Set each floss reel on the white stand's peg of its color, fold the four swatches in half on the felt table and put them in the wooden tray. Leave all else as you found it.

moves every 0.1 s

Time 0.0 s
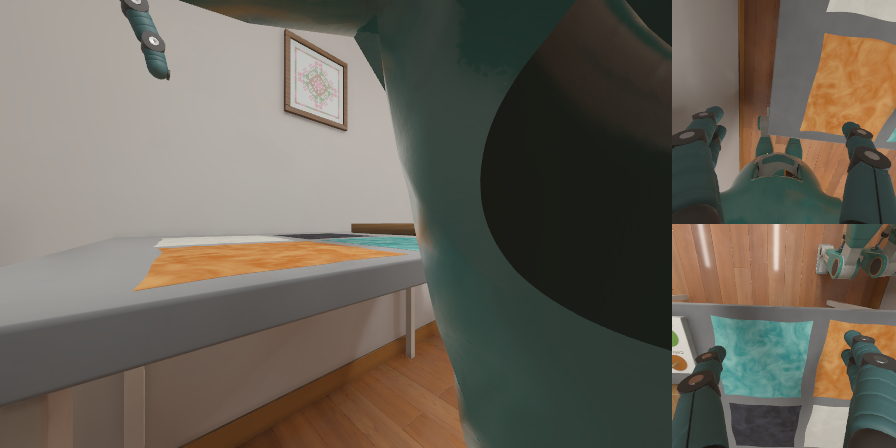C500 R545470337500600500426500433126t500425646i512574647m488574647e607447313 L441463296500600500574500567126t500575645i512426647m488426647e402426237 E457500

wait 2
B500499500
B500497500
B499495501
B499494501
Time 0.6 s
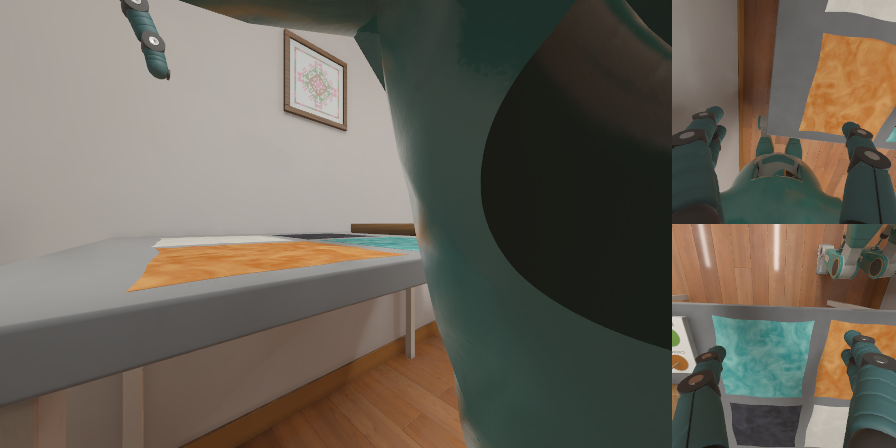C500 R544470335500600500426500432126t500425646i512574647m488574647e606447312 L440463294500600500574500568126t500575645i512426647m488426647e401426235 E457500

B499493501
B499491501
B499490501
B499489501
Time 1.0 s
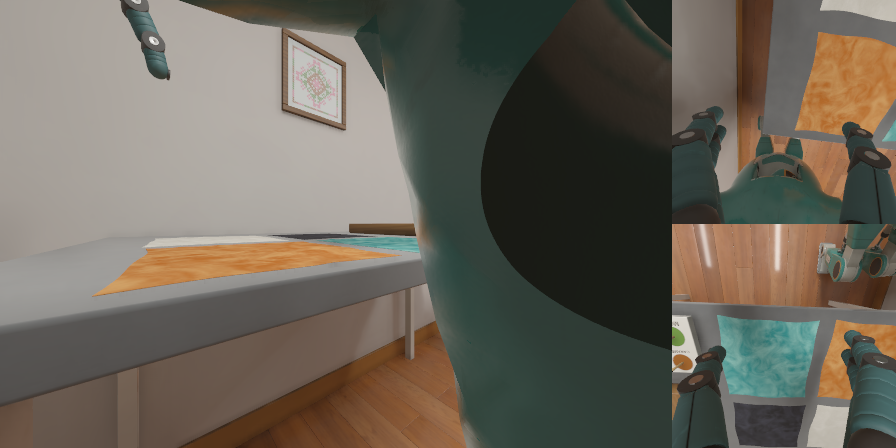C500 R546466334500600500427500432126t500425646i512574647m488574647e607444311 L442459293500600500574500568126t500575645i512426647m488426647e403423233 E457500

B498487501
B498485501
B498484502
B498483502
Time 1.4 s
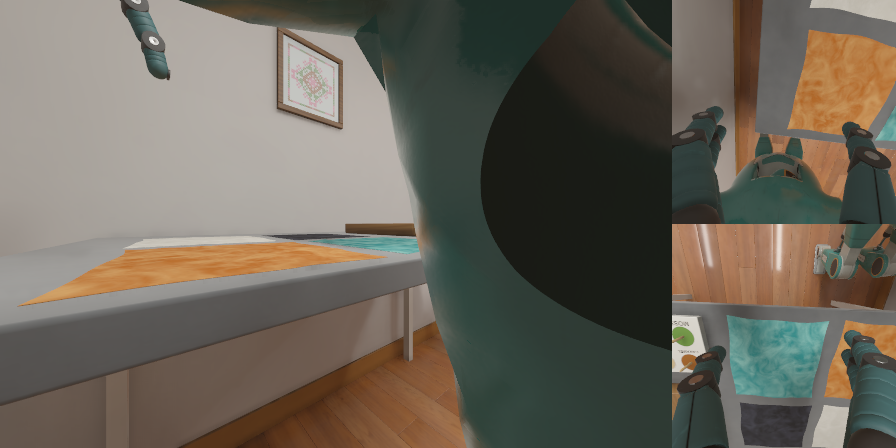C500 R545467337500600500427500432126t500425646i512574647m488574647e607444314 L441460296500600500573500568126t500575645i512426647m488426647e403423236 E457500

B498482502
B497481502
B497480502
B497478502
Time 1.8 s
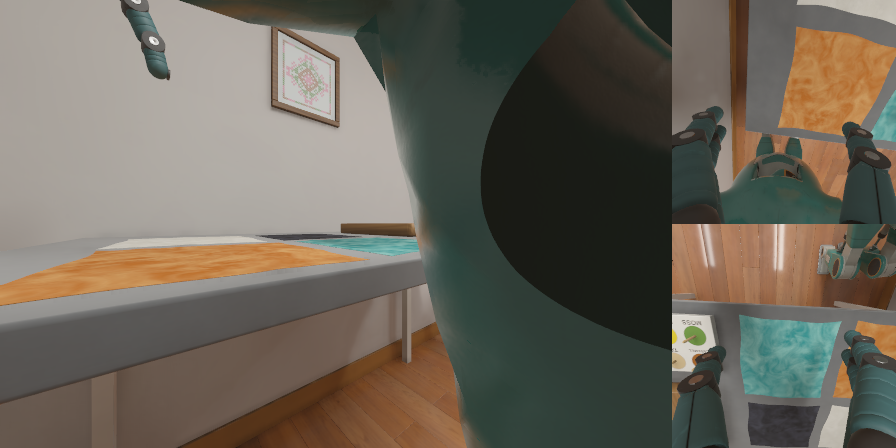C500 R542465340500600500427500432126t500425646i512574647m488574647e604442317 L438458298500600500573500568126t500575645i512426647m488426647e400421239 E457500

B497476503
B497475503
B497475503
B497474503
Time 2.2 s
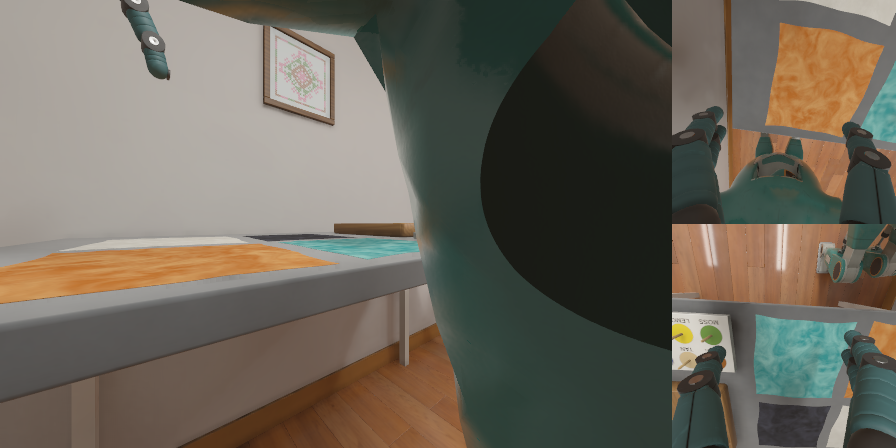C499 R545466339500600500428500431126t500425646i512574647m488574647e607444317 L442459296500600500572500569126t500575645i512426647m488426647e404423236 E457500

B497472503
B496471503
B496470503
B496469503
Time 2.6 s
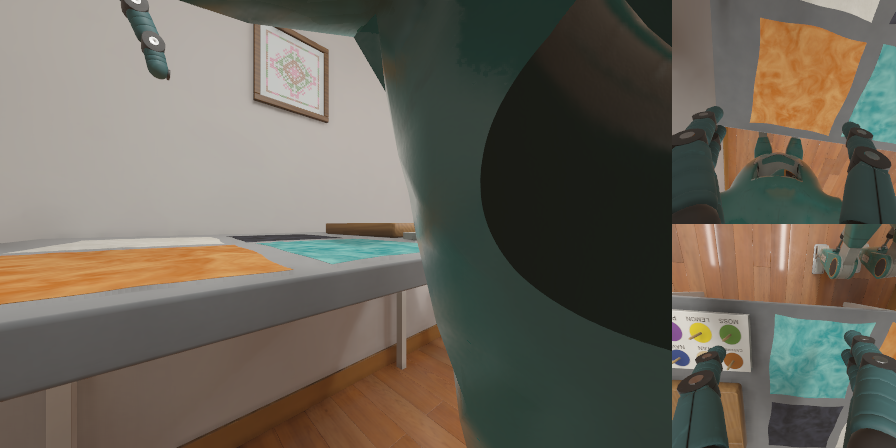C499 R542465335500600500426500433126t500425646i512574647m488574647e605443313 L437458295500600500574500567126t500575645i512426647m488426647e400421236 E457500

B496468503
B496468504
B496467504
B496466504
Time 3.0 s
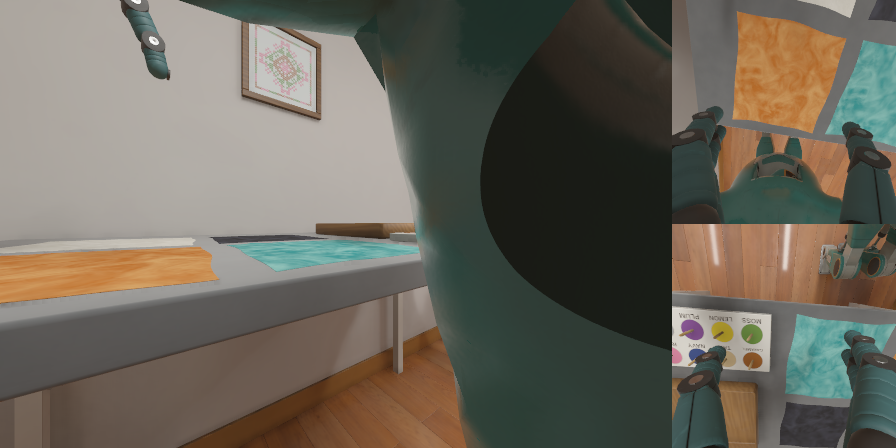C500 R546470336500600500426500432126t500425646i512574647m488574647e609448314 L442463295500600500574500568126t500575645i512426647m488426647e404427237 E457500

B496464504
B496464504
B495464504
B495463504
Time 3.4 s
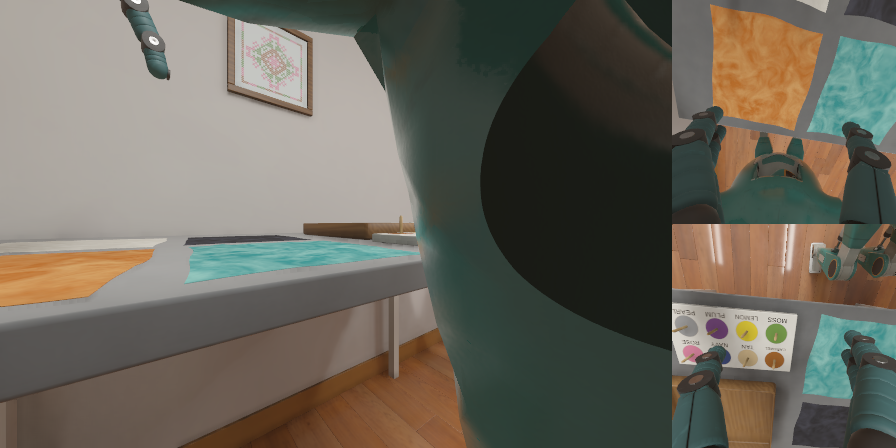C500 R546467337500600500426500432126t500425646i512574647m488574647e608445314 L442460296500600500574500567126t500575645i512426647m488426647e403424237 E457500

B495462504
B495461504
B495461504
B495461504
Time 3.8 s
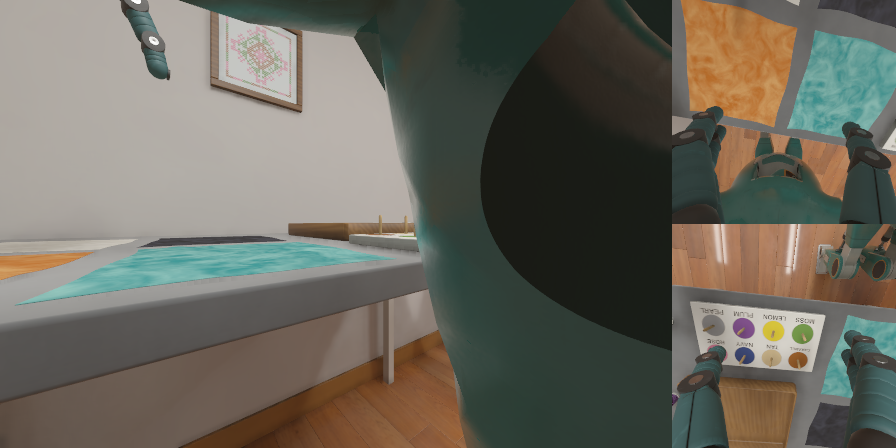C500 R549467337500600500427500432126t500425646i512574647m488574647e611444315 L446459296500600500573500568126t500575645i512426647m488426647e407423236 E457500

B495461504
B495460504
B495459504
B495459505
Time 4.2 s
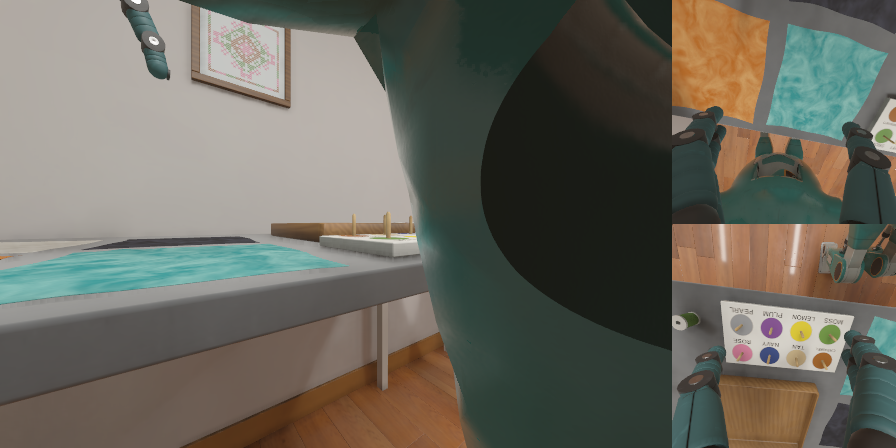C499 R545467336500600500427500431126t500425646i512574647m488574647e607444313 L441460294500600500573500568126t500575645i512426647m488426647e403423234 E457500

B495459505
B495459504
B495459504
B495459505
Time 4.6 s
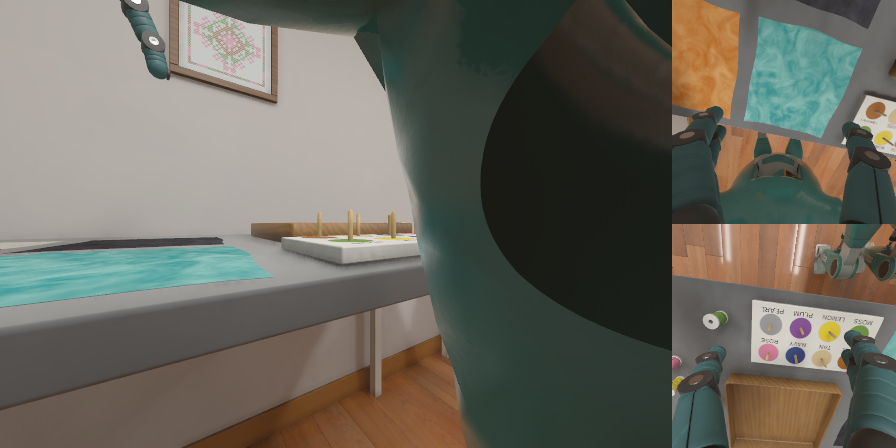C500 R545467339500600500428500431126t500425646i512574647m488574647e608445317 L442460296500600500572500569126t500575645i512426647m488426647e404423235 E457500

B495459505
B495459504
B495459504
B495459504
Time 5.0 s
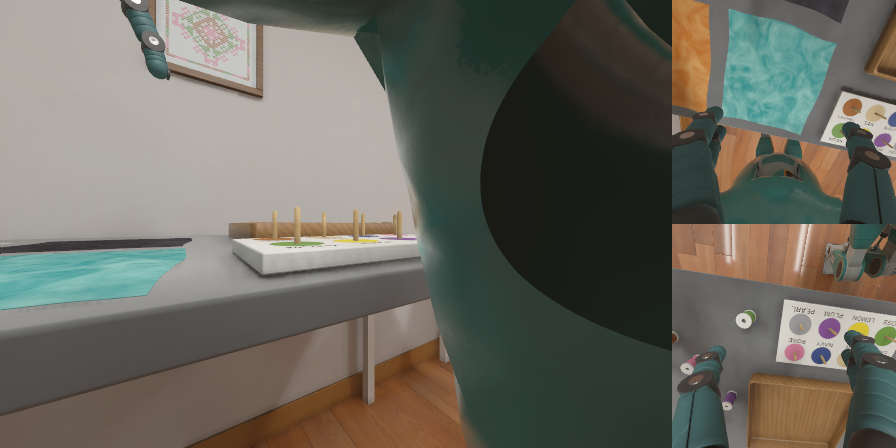C500 R547466338500600500426500433126t500425646i512574647m488574647e609443315 L443458297500600500574500567126t500575645i512426647m488426647e404422238 E457500

B495459505
B495459505
B495460504
B495460504
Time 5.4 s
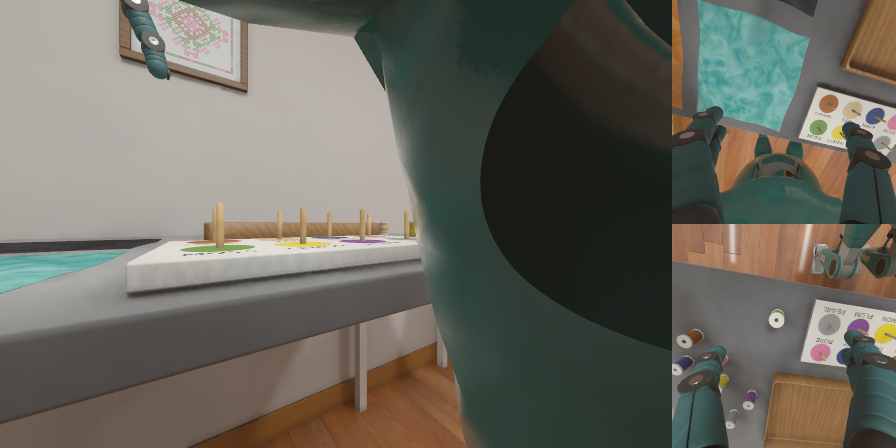C499 R545467335500600500426500433126t500425646i512574647m488574647e608444313 L440459295500600500574500567126t500575645i512426647m488426647e403423237 E457500

B495460504
B495461504
B495462504
B496462504
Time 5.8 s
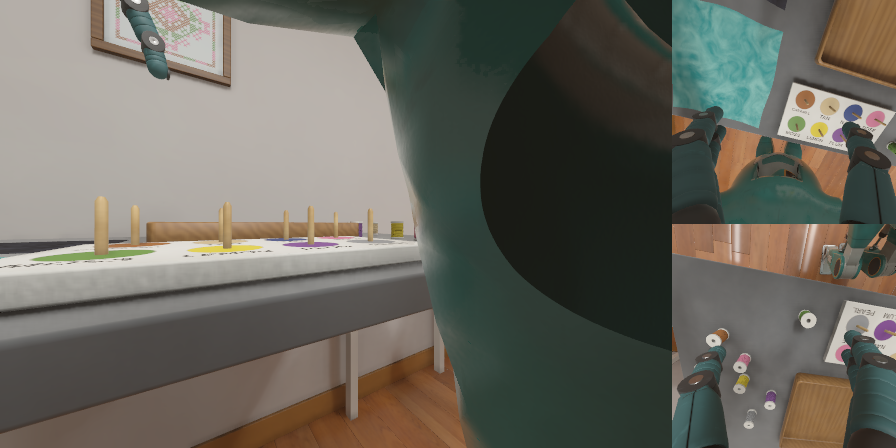C500 R546466337500600500427500432126t500425646i512574647m488574647e608443314 L442459296500600500574500568126t500575645i512426647m488426647e403422236 E457500

B496463504
B495463504
B495464504
B496464504
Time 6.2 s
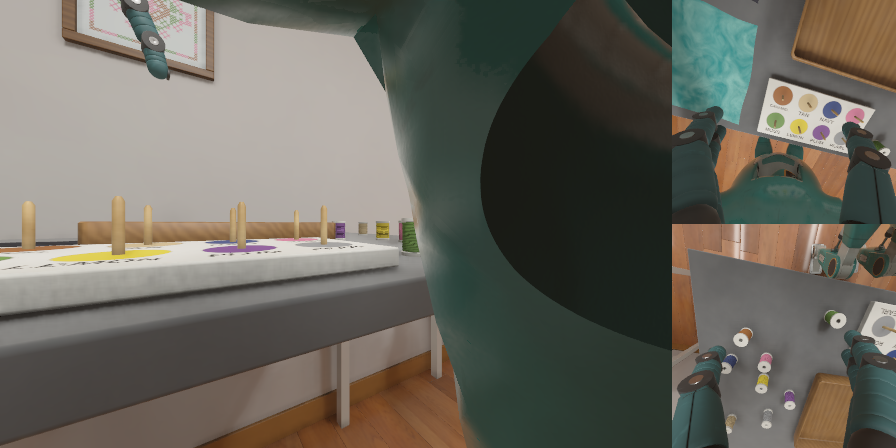C500 R544467334500600500426500433126t500425646i512574647m488574647e607445312 L439460295500600500574500567126t500575645i512426647m488426647e402423236 E457500

B496465504
B496466504
B496467504
B496468503
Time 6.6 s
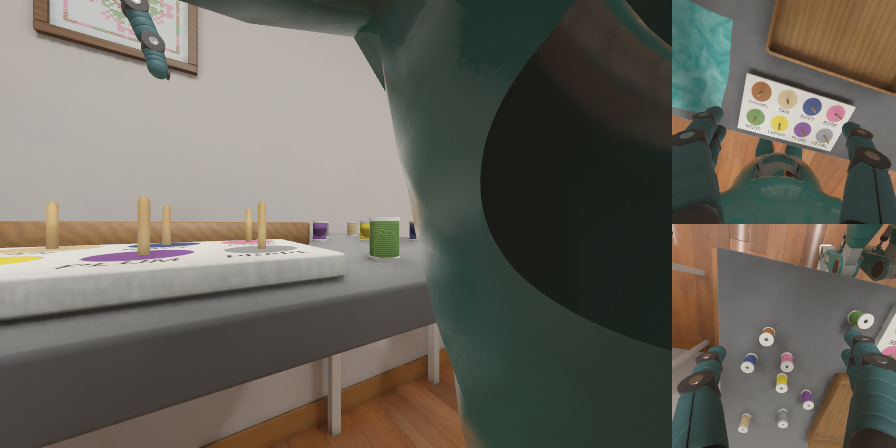C500 R546469335500600500426500433126t500425646i512574647m488574647e609447312 L441462295500600500575500567126t500575645i512426647m488426647e403425237 E457500

B496469503
B496470503
B496471503
B496472503
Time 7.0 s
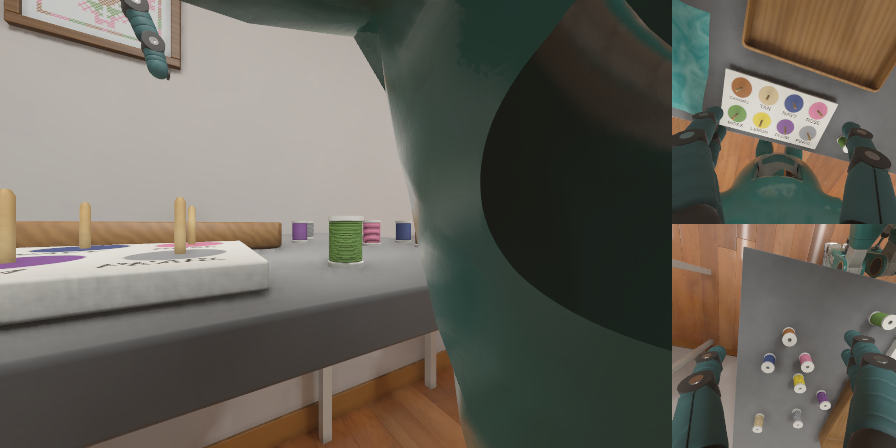C500 R546470333500600500426500433126t500425646i512574647m488574647e608448311 L441463292500600500574500567126t500575645i512426647m488426647e403427234 E457500

B497473503
B497474503
B497475503
B497476503
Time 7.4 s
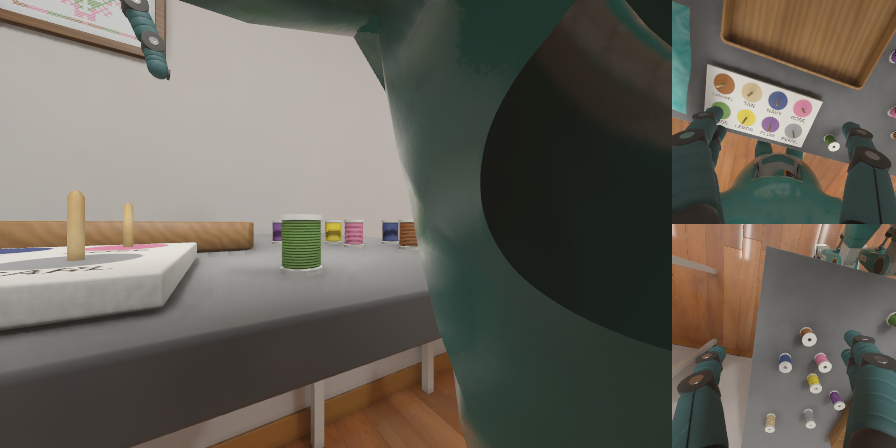C500 R547467337500600500426500433126t500425646i512574647m488574647e609444314 L443460297500600500574500567126t500575645i512426647m488426647e403423238 E457500

B497477503
B497479502
B498480502
B498481502
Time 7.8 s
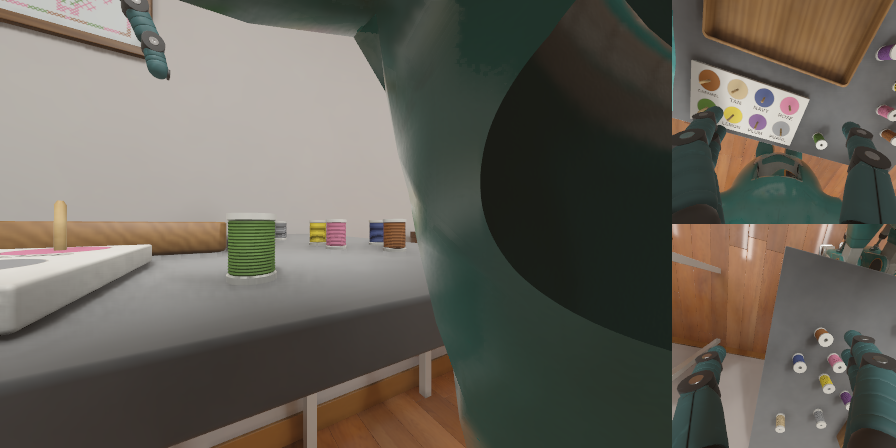C500 R546465338500600500427500432126t500425646i512574647m488574647e608443315 L442458297500600500574500568126t500575645i512426647m488426647e404422237 E457500

B498482502
B498484502
B498486501
B498487501
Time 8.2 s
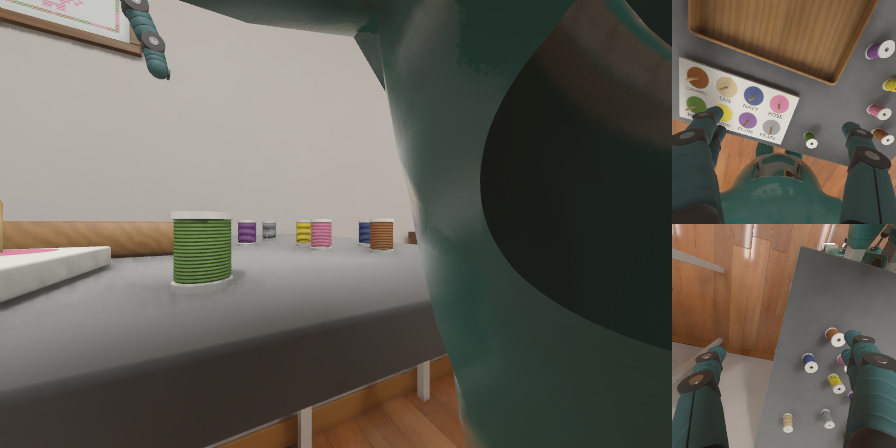C499 R547465333500600500426500432126t500425646i512574647m488574647e608442310 L443457293500600500574500567126t500575645i512426647m488426647e404421233 E457500

B498488501
B499489502
B499490501
B499492501
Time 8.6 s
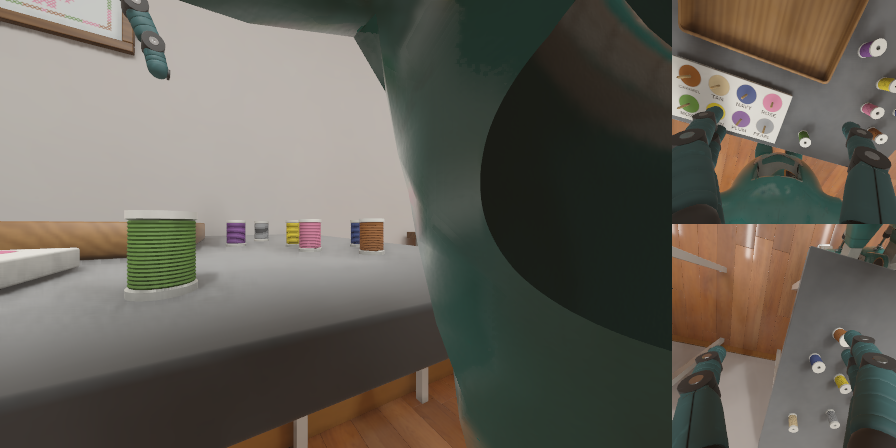C500 R542466337500600500427500432126t500425646i512574647m488574647e603444314 L438459295500600500574500568126t500575645i512426647m488426647e399423236 E457500

B499494501
B499495501
hold
B500498500
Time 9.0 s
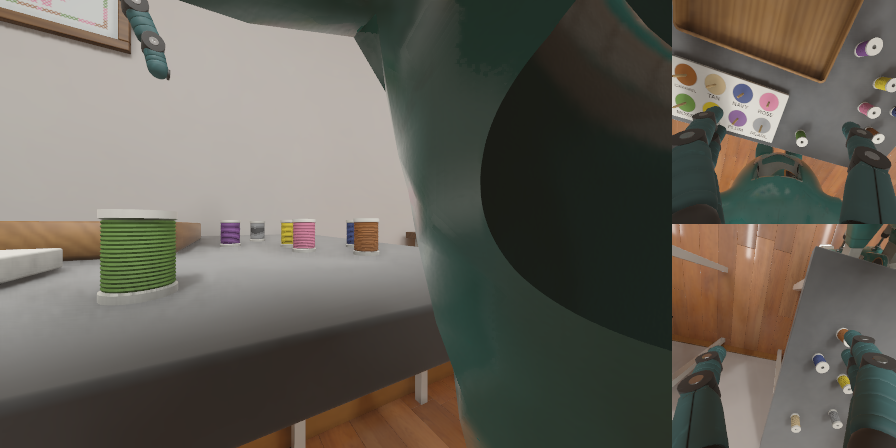C499 R544469334500600500426500433126t500425646i512574647m488574647e606447310 L440462293500600500574500567126t500575645i512426647m488426647e401426234 E457500

hold
hold
hold
L503501498500498500500t500498500i500502500m500502500
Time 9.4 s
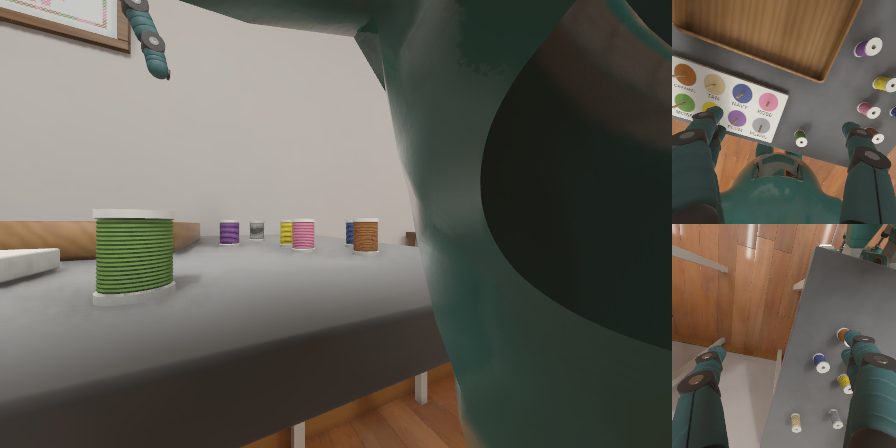C499 R544469334500600500426500433126t500425646i512574647m488574647e606447310 L440462293500600500574500567126t500575645i512426647m488426647e401426234 E457500

L506503497500495500500t500490500i500510500m500510500
L510505496500492500500t500488500i500512500m500512500
L514507494500490500500t500489500i500511500m500511500
L518509492500488500500t500492500i500511500m500511500
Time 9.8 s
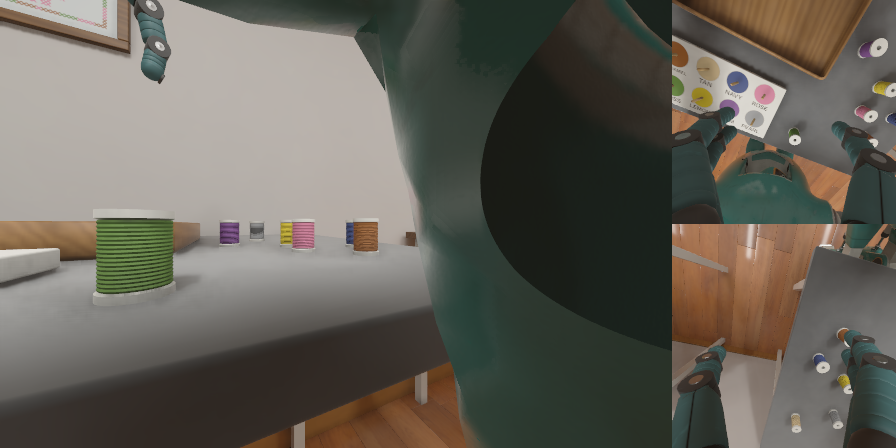C499 R544469334500600500426500433126t500425646i512574647m488574647e606447310 L445465291500600500564500577105t500562646i512440647m488440647e401425233 E457500

L520510491500485500500t500494500i500511500m500511500
L522511490500483500500t500495500i500511500m500511500
L523512489500482500500t500494500i500511500m500511500e503501505
L524512489500482500500t500493500i500511500m500511500e502505508
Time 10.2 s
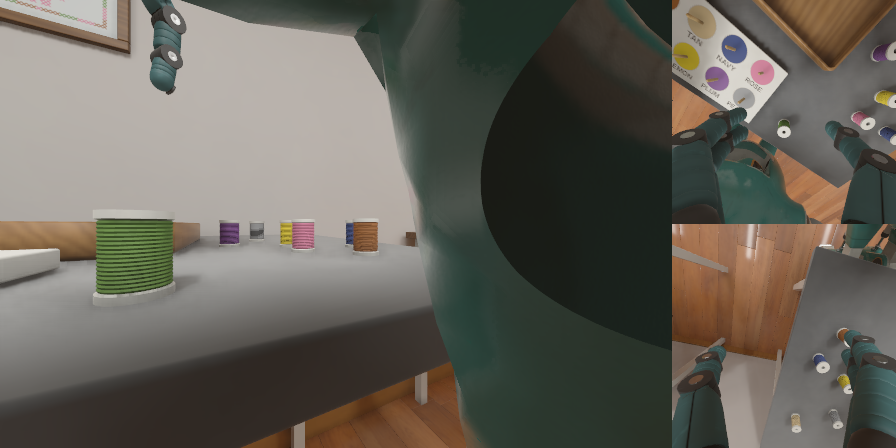C499 R544469333500600500426500433126t500425646i512574647m488574647e606447310 L454469287499600500546500589087t500556646i512452647m488452647e403424234 E457500

L524512490500482499500t500492500i500509500m500509500e502507510
L524513489500482499500t500491500i500505500m500505500e503506510
L523514489500482500500t500491500i500503500m500503500e504507512
L521516490500482500500t500500499i500501500m500501500e504508512
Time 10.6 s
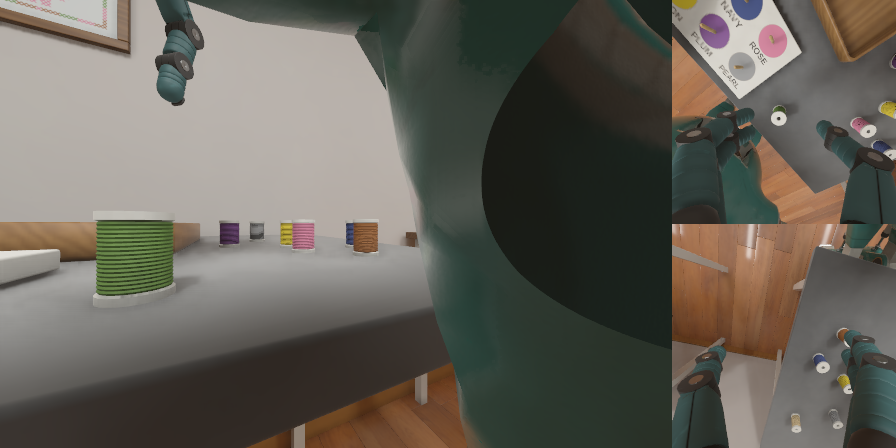C499 R544469333500600500426500433126t500425646i512574647m488574647e606447310 L464475282499600500520500598069t500545646i512460647m488460647e405426239 E457500

L520518491500482499500t500495499i500508499m500508499e504511513
L517520493500483499500t500498500i500501500m500501500e504509511
L513521495499484500500t500495500
L508520496499486500500e501508508
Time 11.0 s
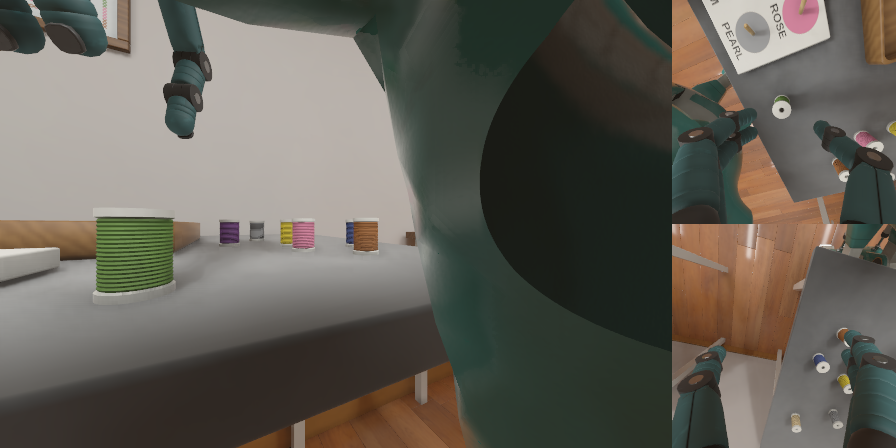C499 R544469333500600500426500433126t500425646i512574647m488574647e606447310 L472483279500600500495500600062t500542646i512462647m488462647e406429243 E457500

L504517498500489499500e497514509
L501514500500491499500e497511506
L501509500500494500500e499504502
L501505500e500502501
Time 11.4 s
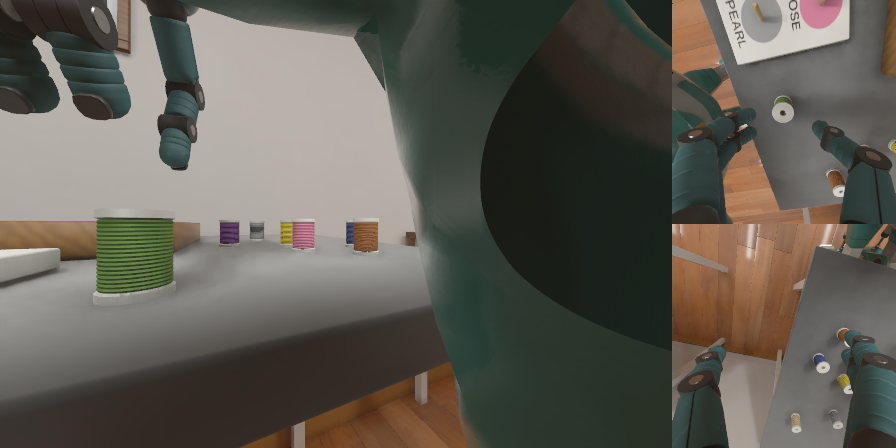C499 R544469333500600500426500433126t500425646i512574647m488574647e606447310 L473489278500600500481500598062t500540645i512461647m488461647e406433246 E457500

L500501500
hold
hold
L500503500t500496500i500504500m500504500
L500506500t500495500i500505500m500505500
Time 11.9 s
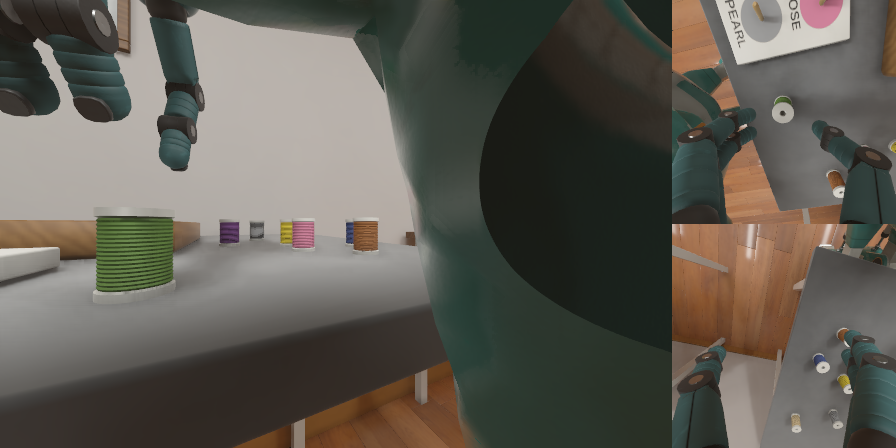C499 R544469333500600500426500433126t500425646i512574647m488574647e606447310 L473490278500600500481500598060t500539645i512462647m488462647e406434246 E457500

L500510499t500495500i500505500m500505500
L500513499t500495500i500505500m500505500
L500516500t500498500i500501500m500501500
L500518500501499500500t500492499i500507499m500507499
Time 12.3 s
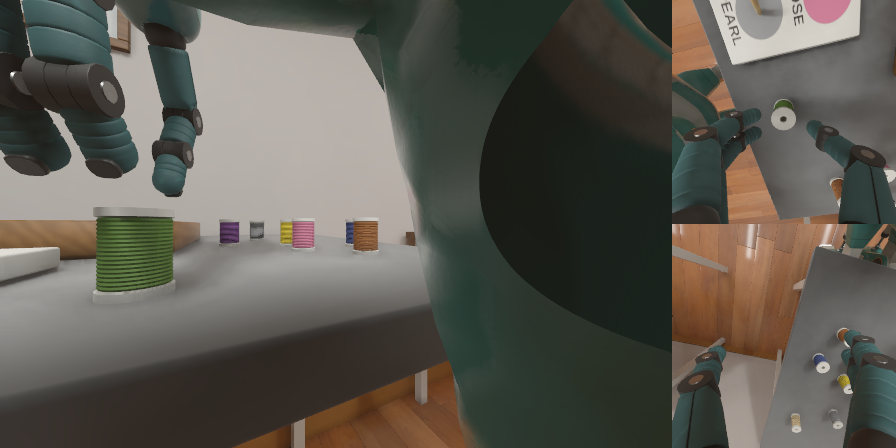C499 R544469333500600500426500433126t500425646i512574647m488574647e606447310 L473495278500600500481500598049t500534646i512467647m488467647e405436247 E457500

L500517500t500497500i500503500m500503500
L500514500500500500500t500492499i500507499m500507499
L500511500t500501500i500499500m500499500
L500508500
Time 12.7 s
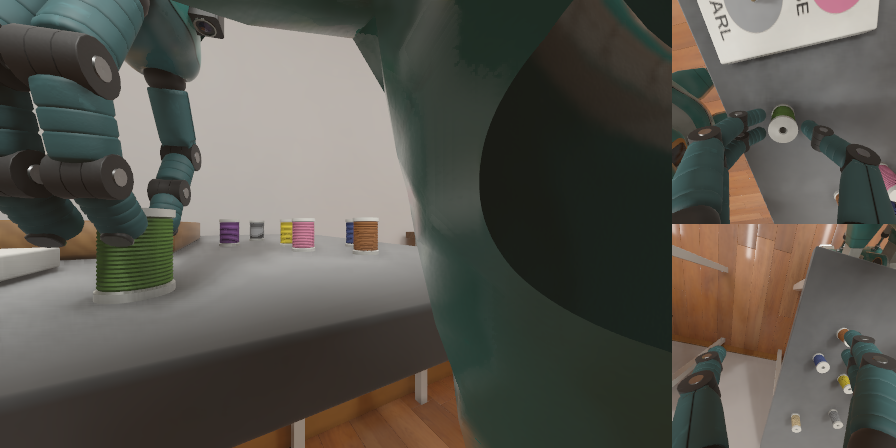C499 R544469334500600500426500433126t500425646i512574647m488574647e606447310 L473502278500600500480500598038t500528645i512472646m488472646e404439248 E457500

hold
L500501500i500499500m500499500
hold
hold
Lt500496500i500505500m500505500
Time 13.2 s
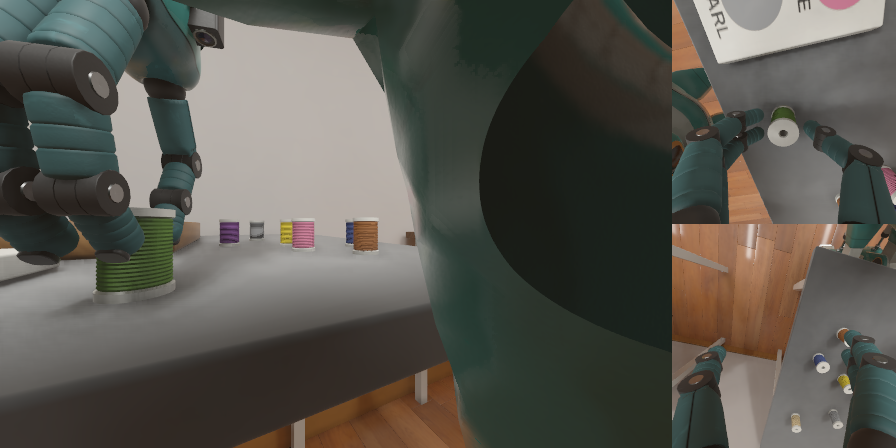C499 R544469334500600500426500433126t500425646i512574647m488574647e606447310 L473503278500600500480500598043t500531645i512470646m488470646e404440249 E457500

hold
Lt500496500i500505500m500505500
Lt500496500i500505500m500505500
Lt500496500i500505500m500505500
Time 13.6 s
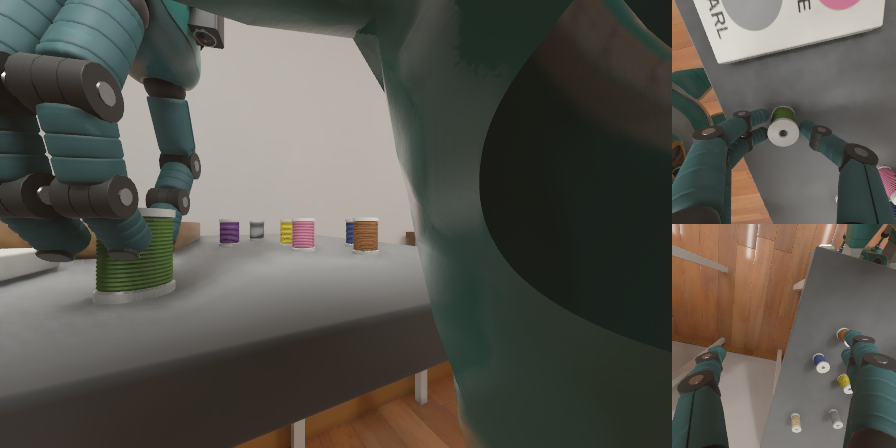C499 R544469334500600500426500433126t500425646i512574647m488574647e606447310 L473503278500600500480500598033t500526645i512476646m488476646e404440249 E457500

Lt500496500i500505500m500505500
Lt500496500i500505500m500505500
Lt500501500i500505500m500500501
Li500505500m500499500
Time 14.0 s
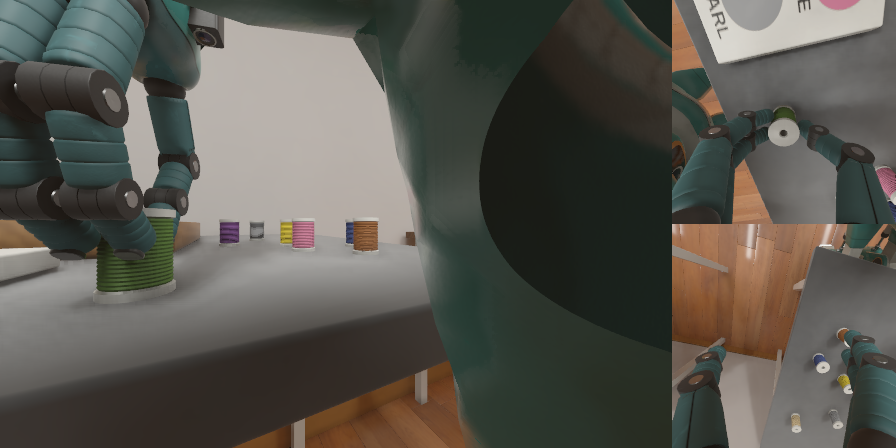C499 R544469334500600500426500433126t500425646i512574647m488574647e606447310 L473503278500600500480500598026t500523645i512481647m488479647e404440249 E457500

Lt500496499i500502499m500504499
Lt500491498i500503499m500507498
Lt500492498i500502499m500505498
Lt500495499m500504499
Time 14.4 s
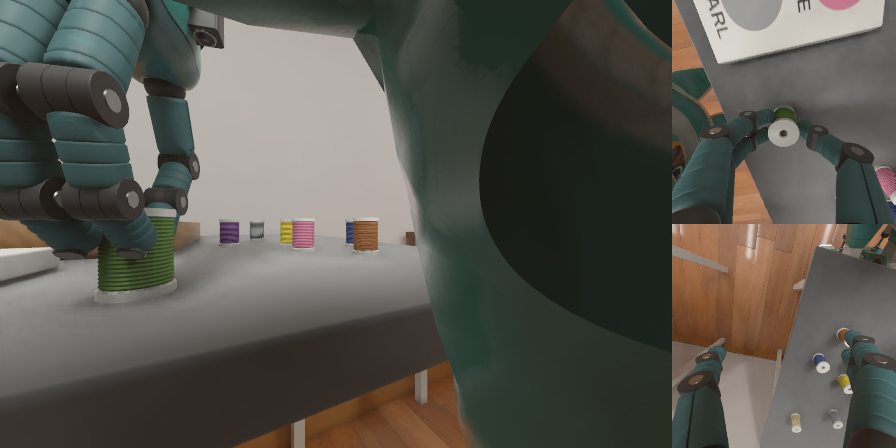C499 R544469333500600500426500433126t500425646i512574647m488574647e606447310 L473503278500600500480500598024t500522645i512482647m488480647e404440249 E457500

Lt500494498m500505498
Lt500493498i500504498m500506498
hold
Lt500492498i500505498
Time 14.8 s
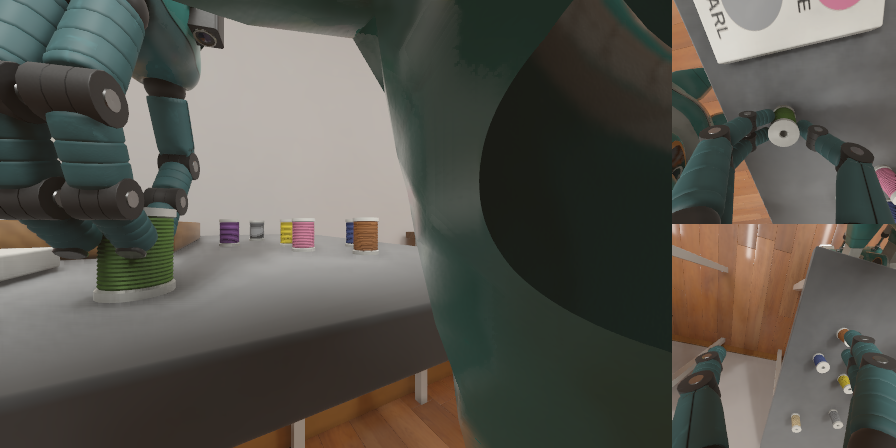C499 R544469334500600500426500433126t500425646i512574647m488574647e606447310 L473503278500600500480500598024t500522645i512482646m488480646e404440249 E457500

L500497500m500507499
L500491500m500507498
L500483500i500506499
L499475499t500491497
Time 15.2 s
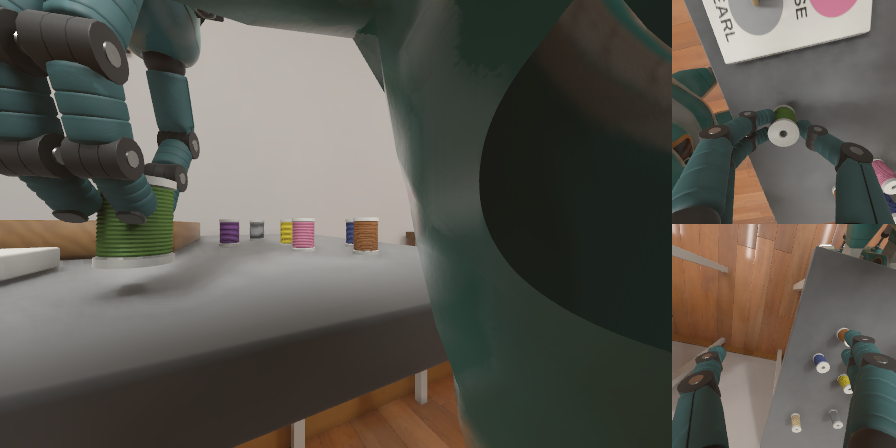C499 R544469333500600500426500433126t500425646i512574647m488574647e606447310 L473497278500600500480500598024t500522645i512482646m488480647e405438248 E457500

L494470496
L486468492i500506498m500508498
L475473487
L464483481
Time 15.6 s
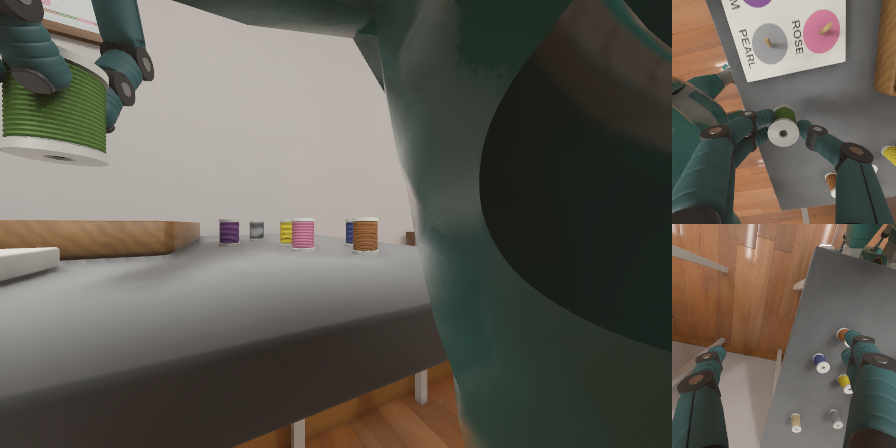C499 R544469334500600500426500433126t500425646i512574647m488574647e606447310 L467486274500600501480499598023t500522645i512482646m488480647e400433240 E457500

L458493478e469502463
L456498477t500490497i500507498m500508497
L456500477m500509497
L456502477
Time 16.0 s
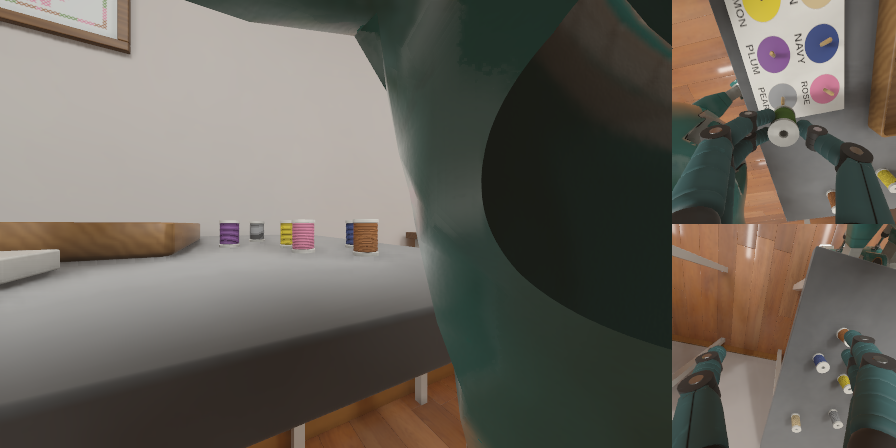C499 R544469334499600500426500433126t500425646i512574647m488574647e606447310 L446484263500600501480499598023t500522645i512482646m488480647e387437223 E457500

L456502477
L457501477
L457500477e485511451
L456501477e490510450
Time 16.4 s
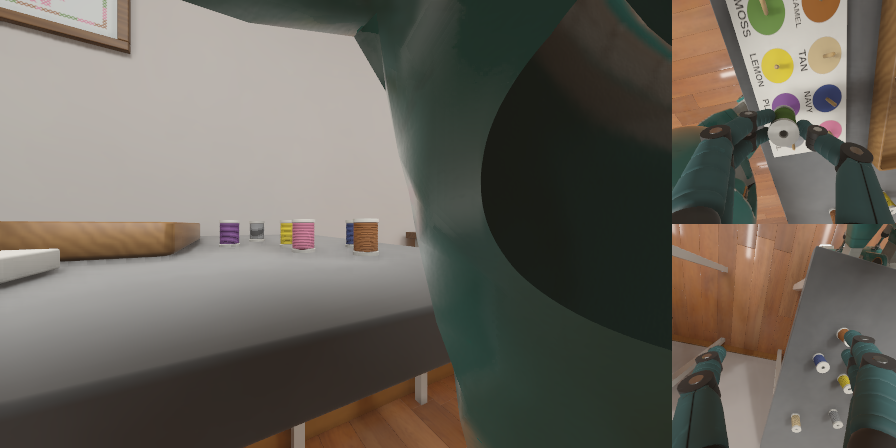C499 R544469334499600500426500433126t500425646i512574647m488574647e606447310 L427485253501600500480500598023t500522645i512482646m488480647e377442202 E457500

L458501477
L459501478
L464500481
L470501484
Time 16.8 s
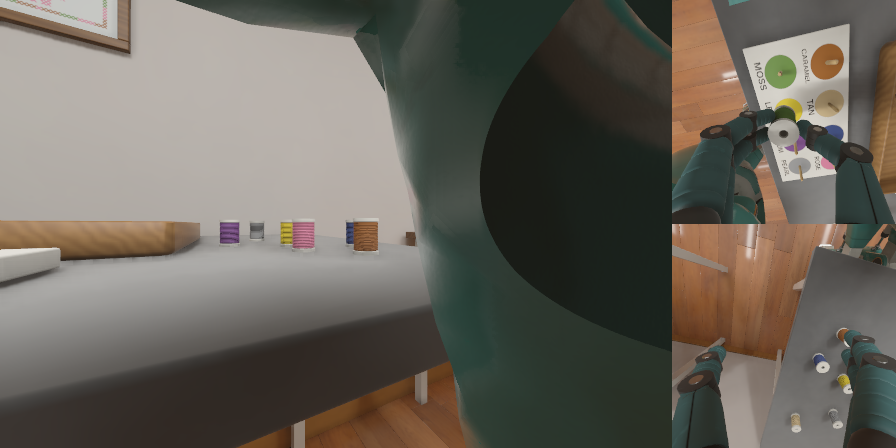C499 R544469333499600500426500433126t500425646i512574647m488574647e606447310 L411485245501600500480500598023t500522645i512482646m488480647e376447183 E457500

L476501488
L482500491
L489500494
L496500498
